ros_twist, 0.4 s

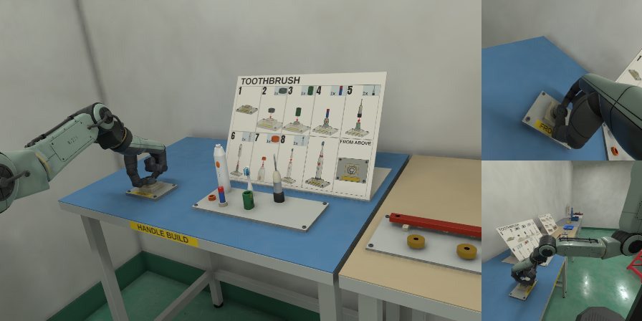R 495 260 30, 7 2 -100, 97 24 7, 10, tips 22 35 129, 24 75 131, 8 54 76, -14 52 67. Camera 48 -705 445, 59 73 -35, 74 -66 -13

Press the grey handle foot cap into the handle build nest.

twist: {linear: {x: -0.001, y: 0.000, z: -0.008}, angular: {x: 0.00, y: 0.00, z: 0.00}}
gripper: {position: 0.000}
thumb: {thumb_x: -0.001, thumb_y: -0.007, thumb_z: 0.003}
index: {index_x: 0.000, index_y: 0.010, index_z: 0.003}
middle: {middle_x: 0.000, middle_y: 0.000, middle_z: 0.000}
ring: {ring_x: 0.000, ring_y: 0.000, ring_z: 0.000}
